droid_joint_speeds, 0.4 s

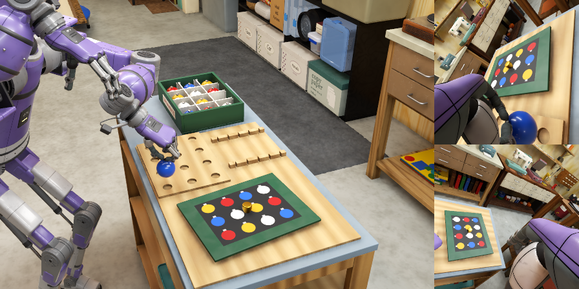R joints 136 54 -50 100 -100 113 -141, 489 -272 407, 0 0 -100, 100 0 0, 96, tips 15 -12 123, 21 106 124, 4 106 125, -13 107 122. L joints 112 3 -81 90 37 -100 67, 558 -81 107, 7 24 -97, -99 12 -4, 0, tips 18 -35 106, 19 -56 108, 7 -44 68, -10 -40 60. Torso joints 348. Base. Camera 1016 -1058 825, -26 81 -53, 96 29 -2

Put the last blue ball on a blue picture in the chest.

[0.00, 0.00, 0.00, 0.00, 0.00, 0.00, 0.00, 0.00, 0.000, 0.000, 0.000, 0.000, 0.000, 0.000, 0.000, 0.000, 0.000, 0.000, 0.000, 0.000, 0.04, 0.56, 0.18, 0.51, 0.15, -0.08, -0.15, 1.00, 0.000, 0.000, 0.000, 0.000, 0.000, 0.000, 0.000, -0.001, -0.007, 0.000, -0.001, -0.002, 0.001, 0.000, 0.000, 0.000]
